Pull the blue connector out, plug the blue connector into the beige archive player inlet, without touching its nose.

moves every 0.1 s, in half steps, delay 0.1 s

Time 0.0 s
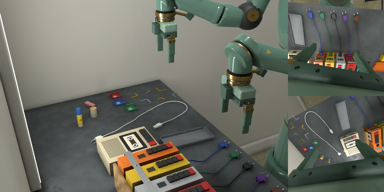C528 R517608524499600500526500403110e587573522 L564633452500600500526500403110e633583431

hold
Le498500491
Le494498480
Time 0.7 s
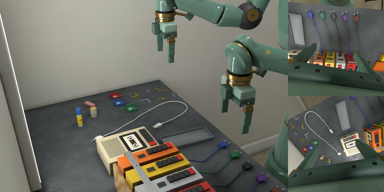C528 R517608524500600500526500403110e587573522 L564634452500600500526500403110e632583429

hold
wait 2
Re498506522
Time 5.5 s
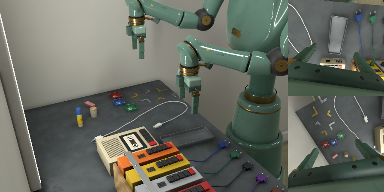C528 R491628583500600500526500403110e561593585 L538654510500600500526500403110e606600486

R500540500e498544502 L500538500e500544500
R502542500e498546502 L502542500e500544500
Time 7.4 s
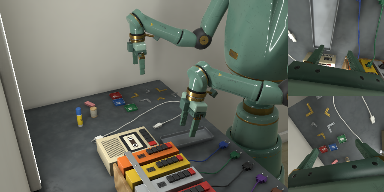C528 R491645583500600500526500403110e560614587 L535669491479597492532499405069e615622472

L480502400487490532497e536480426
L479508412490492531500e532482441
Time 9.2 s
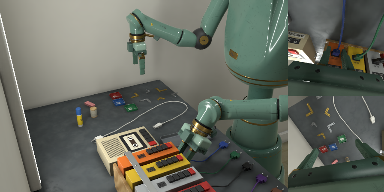C528 R491645583499600500526500403110e560614587 L524681461448582476541500409031e620617455

hold
L500500500
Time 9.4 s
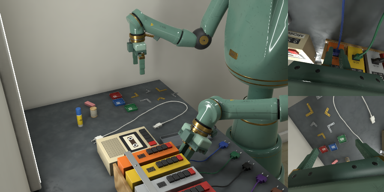C528 R491645583499600500526500403110e560614587 L524681461448582476541500409018e620617454

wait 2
L507500504
L513500507
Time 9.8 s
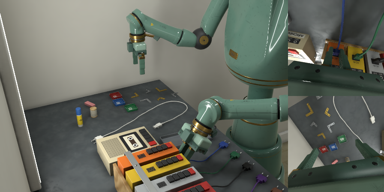C528 R491645583499600500526500403110e560614587 L524681461448582476541500409018e620617455

L520500510
L526500513
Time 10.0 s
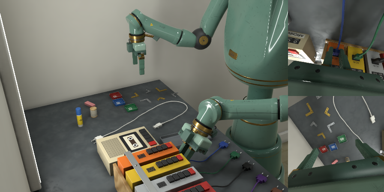C528 R491645582500600500526500403110e560614587 L524681461447581476541500409018e620617455

L528500514
L524500513
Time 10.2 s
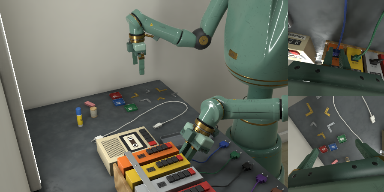C528 R491645583500600500526500403110e560614587 L527681462448582476541500409018e622617455

L508500520
L497502534
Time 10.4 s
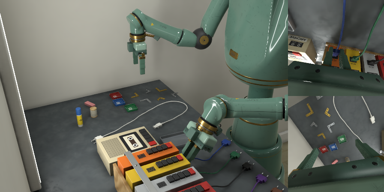C528 R492645583499600500526500403110e560614587 L529681463448582476541500409018e624617455

L484502556
L473504572e468514549
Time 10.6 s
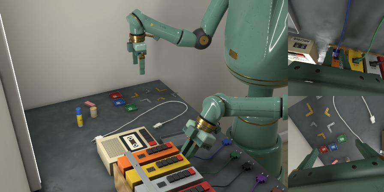C528 R491645583500600500526500403110e560614587 L528681468448582476541500409018e624618457

L466506579e458512555
L461504580e455510558
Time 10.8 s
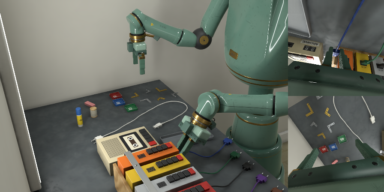C528 R491645583499600500526500403110e560614587 L525682475448582476541500409018e620620463

L464504578
L469506573
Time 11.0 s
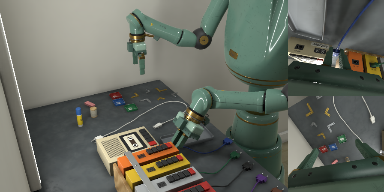C528 R491645583500600500526500403110e560614587 L521682484448582476541500409018e615621469

L476504558
L483504543
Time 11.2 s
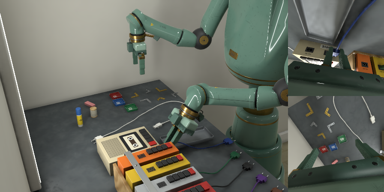C528 R491645583499600500526500403110e560614587 L517683491448582476541499409018e611622475

L489502522
hold
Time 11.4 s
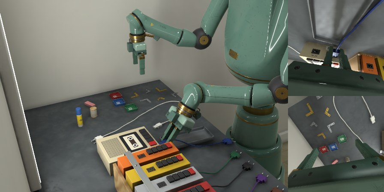C528 R491645583499600500526500403110e560614587 L516684495448582476541500409018e609622479

hold
hold
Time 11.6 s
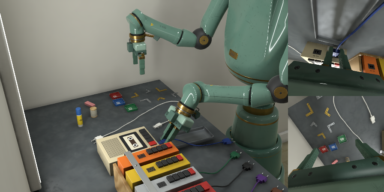C528 R491645583500600500526500403110e560614587 L515684495448582476541500409018e608621480

L494500519
L484502540
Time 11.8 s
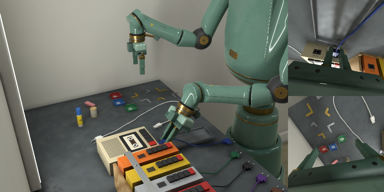C528 R491645583499600500526500403110e560614587 L515684495448582476541500409018e608621480

L477502551
L477502551
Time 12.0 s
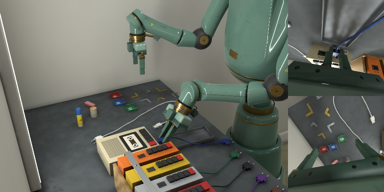C528 R491645583499600500526500403110e560614587 L513684500448582476541500409018e606621483

L479502543
L481502531
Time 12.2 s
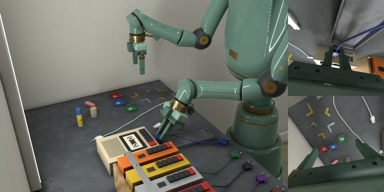C528 R491645583499600500526500403110e560614587 L511685505448582476542500409018e602620487

Le483494505
L497500505
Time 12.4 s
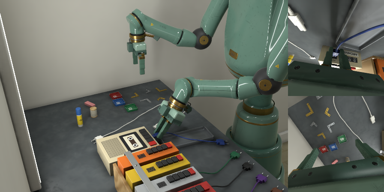C528 R491645583499600500526500403110e560614587 L509685508448582476541500409018e599619490

hold
hold
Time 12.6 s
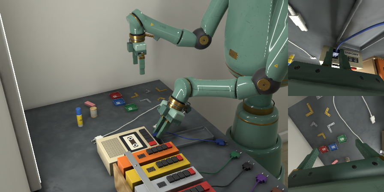C528 R491645583499600500526500403110e560614587 L508685508448582476541500409018e598619489

hold
L500498498
L498498498
L495500497
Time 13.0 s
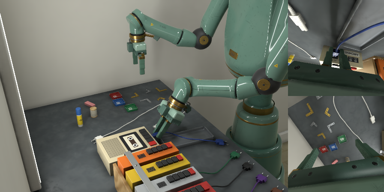C528 R491645583500600500526500403110e560614587 L508685508448582476541500409018e598619489

L491500496
L489498496
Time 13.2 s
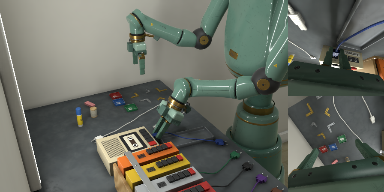C528 R491645583499600500526500403110e560614587 L508685508448582476541500409018e598619489

L491498496
L489498496
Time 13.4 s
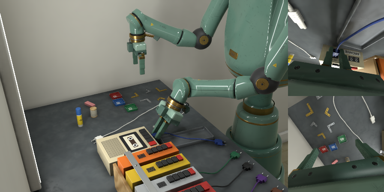C528 R491645583499600500526500403110e560614586 L507685507448582476542499409018e597618489

L489500496
L487500495
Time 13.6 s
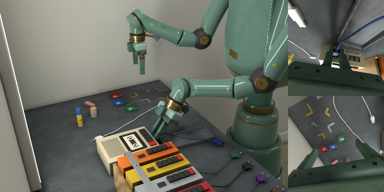C528 R491645583499600500526500403110e560614587 L506685507448582476541499409018e596618489

L487500495
L487500495
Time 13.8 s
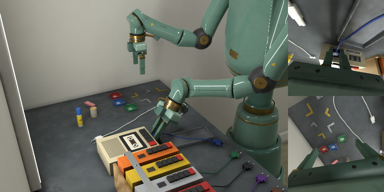C528 R492645583499600500526500403110e560614587 L505685507448582476542499409018e595618489

L483500492
L481500492
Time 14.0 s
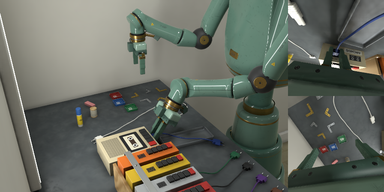C528 R492645583499600500526500403110e560614587 L505685506449582476542499409018e595617490

L479500492
L477500491
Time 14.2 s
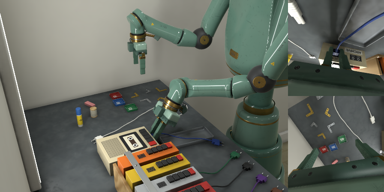C528 R492645583499600500526500403110e560614587 L504685506449582476542499409018e594617489

L498500500500500500500
L498500500500500502500
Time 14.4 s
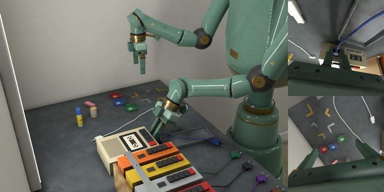C528 R492645583499600500526500403110e560614587 L504685506449583476541499409018e593617490

hold
hold
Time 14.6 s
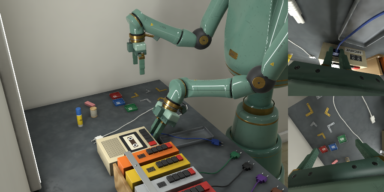C528 R491645583500600500526500403110e560614586 L504685506449582476542499409018e594617490

hold
hold
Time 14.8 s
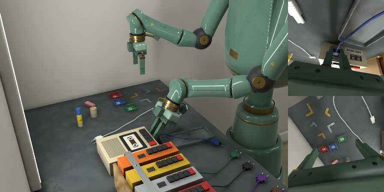C528 R492645583499600500526500403110e560614586 L504685506449582476542499409018e594617490

L500498502502500502500
L504498503
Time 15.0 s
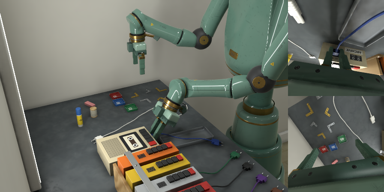C528 R491645583499600500526500403110e560614587 L504685506449582476542499409018e594617490

hold
hold
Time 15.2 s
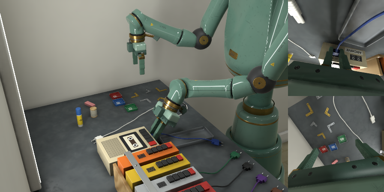C528 R491645583500600500526500403110e560614587 L504685506448582476541500409018e594617489

hold
L504498503500500500524
hold
